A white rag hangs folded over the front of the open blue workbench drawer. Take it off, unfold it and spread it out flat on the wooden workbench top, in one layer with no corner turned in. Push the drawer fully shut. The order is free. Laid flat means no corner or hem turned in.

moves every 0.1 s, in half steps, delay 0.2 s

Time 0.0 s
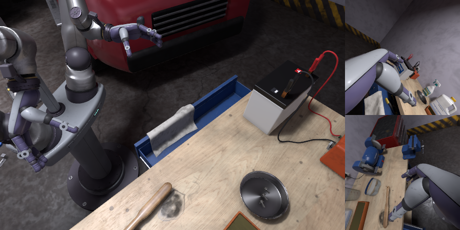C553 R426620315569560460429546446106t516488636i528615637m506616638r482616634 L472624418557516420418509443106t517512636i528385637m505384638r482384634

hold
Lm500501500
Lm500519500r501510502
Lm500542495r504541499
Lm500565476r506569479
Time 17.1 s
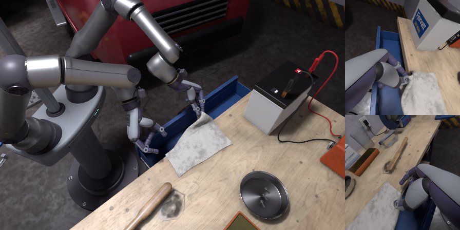C553 R485673348575564485454536419026t517518637i525584638m505537598r489531588 L524680386530564430431464437000t516460638i523445638m505468581r489472570

R558510501487468504500
R562512502487466504500
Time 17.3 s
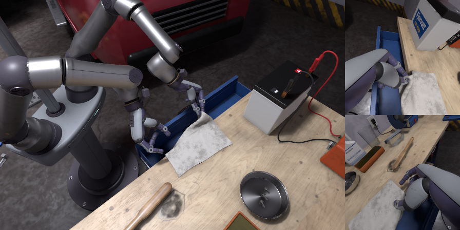C553 R489673348575565490461532414026t517518637i525584638m505537598r489531588 L524680386530564430431464437000t516460638i523445638m506468581r489472570

R564512500487466504500
R566514502487464504500
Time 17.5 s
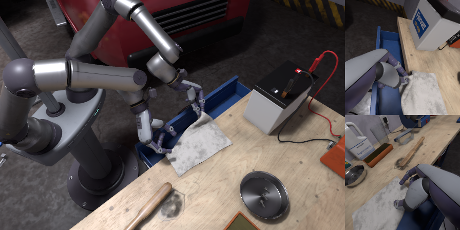C553 R494674349575566494468528410026t517518637i525584638m506537598r489531588 L524680386531564430431464437000t516460638i523445638m505468581r489472570

R566514502488464503500
R567518498488466503500
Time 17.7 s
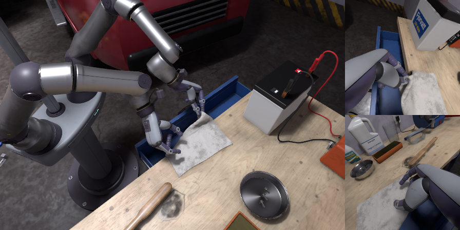C553 R501676349574567501480523405026t517518637i525584638m505537598r489531588 L524680386531564430431464437000t516460638i523445638m506468581r489472570

R565518498488466503500
R547522496490476503500
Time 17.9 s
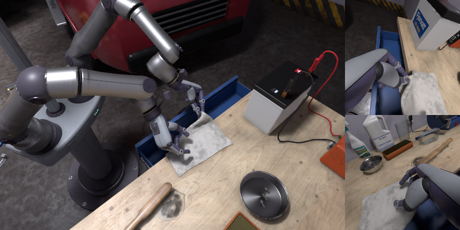C553 R510678350572569509496517402026t517518637i525584638m505537598r489531588 L524680386531564430431464437000t516460638i523445638m506468581r489472570

R529524494494486501500
R517526492
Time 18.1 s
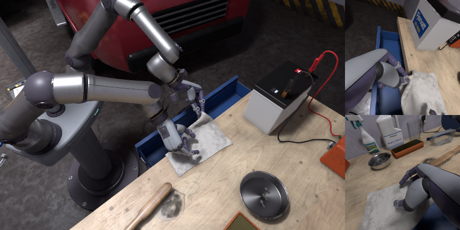C553 R517680350569571514507513401026t517518637i525584638m505537598r489531588 L524680386531564430431464437000t516460638i523445638m505468581r489472570

R509526493
R504524497
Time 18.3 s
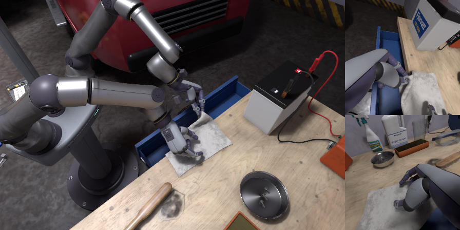C553 R519683349568571515511511401026t517518637i525584638m505537598r489531588 L524680386531564430431464437000t516460638i523445638m505468581r489472570

R502524498
R500514500
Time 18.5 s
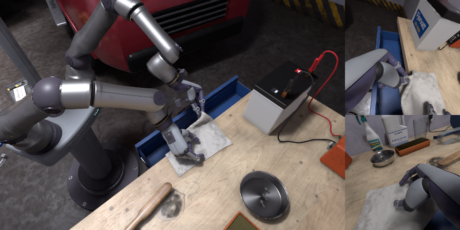C553 R520686348569571516511511401026t517518637i525584638m506537598r489531588 L524680386531564430431464437000t516460638i523445638m506468581r489472570

hold
R500504500
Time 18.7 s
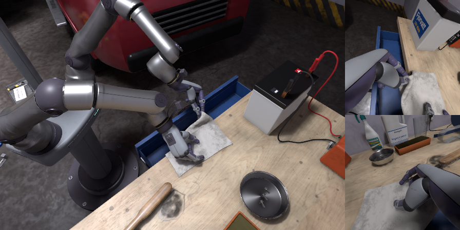C553 R520688348569571516511511401026t517518637i525584638m505537598r489531588 L524680386530564430431464437000t516460638i523445638m506468581r489472570

hold
hold
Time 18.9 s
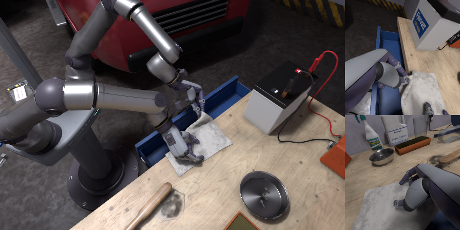C553 R520688348569571516511511401026t517518637i525584638m505537598r489531588 L524680386530564430431464437000t516460638i523445638m505468581r489472570

Rt499501500i500500501
hold
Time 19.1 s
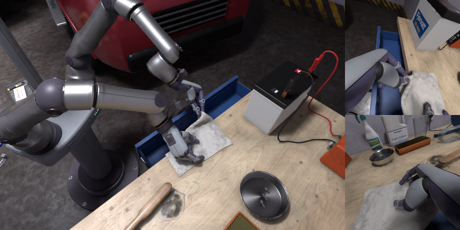C553 R520688348569571515511511401026t517518637i525584638m506537598r489531588 L524680386530564430431464437000t516460638i523445638m505468581r489472570

hold
R500506500
R500508500 Lt501485495i499511495m500500501r500500503
R500510500i500501500 L502500500t501498498i501497499m500498505r500499510
L504500502t500509499i501484500m500498510r500497513
R502510498 L505500507t500512499i502482500m500497515r500497512
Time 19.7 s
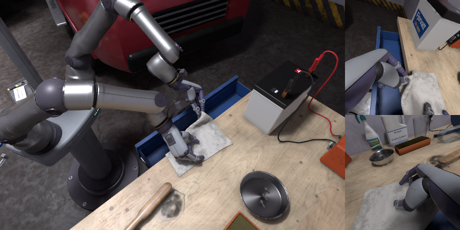C553 R520688348569571515511511401026t517518637i525583639m505537598r489531588 L524680386530564430431464437000t516460638i523445638m506468581r489472570

R505510495 L504500513t500513500i502483500r500498509
R509510491i500502500 L501500528t500506500i501493500m500498508
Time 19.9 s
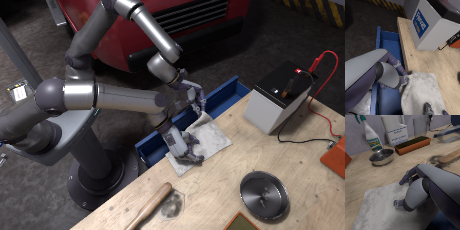C553 R520688348569571515511511401026t517518637i525583639m506537598r489531588 L524680386530564430431464437000t517460637i523440638m505466585r489471579

R514510486 L497500542i500499500r500500503
R519510478 L498500552
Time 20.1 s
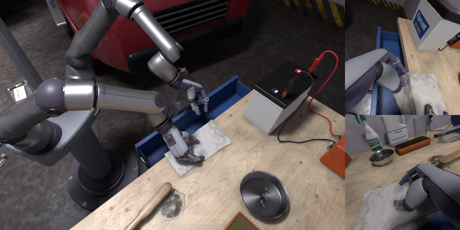C553 R521688348569571515511511401026t517518637i525583638m505537598r489531588 L525680387530564430431464437005t516468637i524429638m505465594r489469584

R524510473t499502499 L499502554500500502500
R528510469i500504500 L501506559498494502500
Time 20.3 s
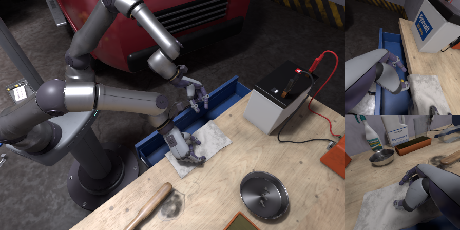C553 R522688346569571515511511401025t517518637i525582638m505537598r489531588 L525680392531564430431464437011t517472637i525425638m506464598r489469588

R531510463502502500500i500505500 L501510559496490501500
R535510458t498502500 L502512565494486503500
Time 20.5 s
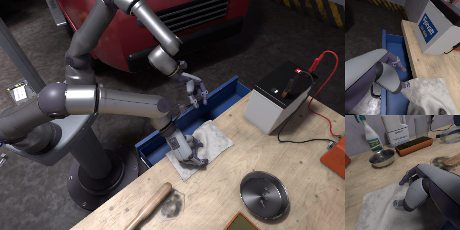C553 R524688344569571515511511401025t517518637i525582638m506537598r489531588 L525680398530564429431464437011t517472637i525426638m506464598r489469588

R538510456500502502500i500505500 L506516569489480505500
R542510451i501505500 L507520575487474504500
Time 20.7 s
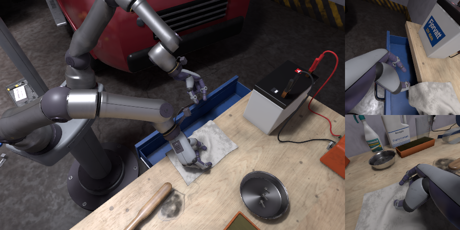C553 R527688341569571515511511401025t517518636i525582638m505537598r489531588 L525680402532563429433463436011t517472637i525426638m506464598r489469588

R545510449502502500500 L507522575485472504500
R547510445 L506522569487474504500
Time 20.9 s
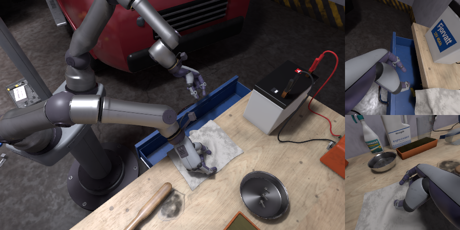C553 R532688336569571515510511401025t516518636i525583638m505537598r489531588 L526682412537561430439459432011t517472637i525426638m505464598r489469588

R545512447500502500500t499502500i500502501 L505520559489478505500
R528512465t500506499i499496500m500499498r500499498 L504512533494486503500
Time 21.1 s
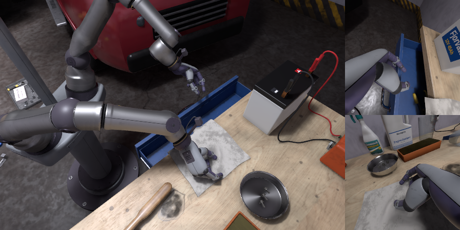C553 R535688332569571515510511401026t516518637i526584637m506537598r489531588 L526684418542558430445455430011t517472637i525426638m506464598r489469588

R512512485t500510499i499491499m500498495r500498495 L503504512
Rt500511499i499491499
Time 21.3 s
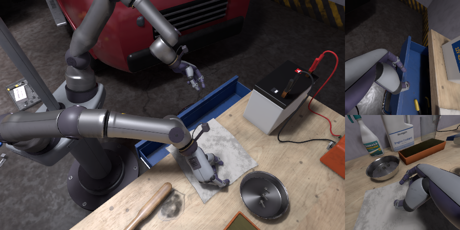C553 R541688325569571514509511401026t516518637i526585637m506537598r489531588 L527686427548555432454450427011t517472637i525426638m505464598r489469588

Rt500507500i500495500m500498495r500499495
R500510500t499503500m500498495r500499495 L500500498
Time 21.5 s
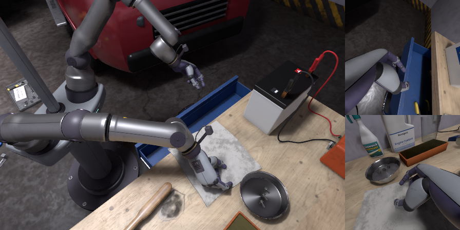C553 R543688323570571514509511401023t517520636i525582638m506536597r489530587 L528687428549555432456449426011t517472637i525426638m505464599r489469588

Rm500498495r500499495
Rm500499495r500499495
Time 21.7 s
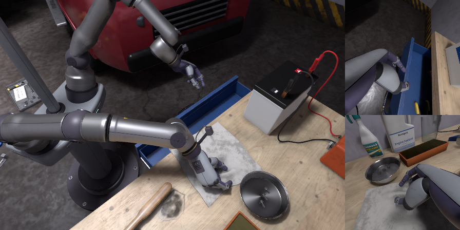C553 R543688323570570514509511401012t518527636i525576637m506535593r489529583 L528687428549555433456449426011t517472637i525426638m505464599r489469588

Ri500501500m500500498r500500498
Rt498500500m500501501r500501501
